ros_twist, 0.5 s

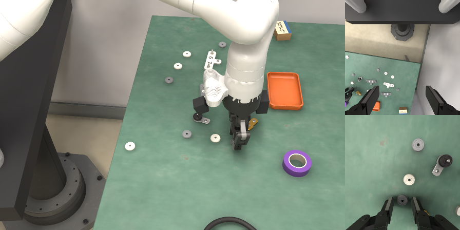R 681 -386 30, 0 0 -100, 0 100 0, 37. L 460 1 323, 0 0 -100, 0 100 0, 85. Camera 543 -953 730, 0 67 -74, 100 -3 -3

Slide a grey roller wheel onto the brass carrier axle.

right_twist: {linear: {x: 0.000, y: 0.001, z: -0.009}, angular: {x: 0.00, y: 0.00, z: 0.00}}
right_gripper: {position: 0.014}
left_twist: {linear: {x: 0.000, y: 0.000, z: 0.000}, angular: {x: 0.00, y: 0.00, z: 0.00}}
left_gripper: {position: 0.085}
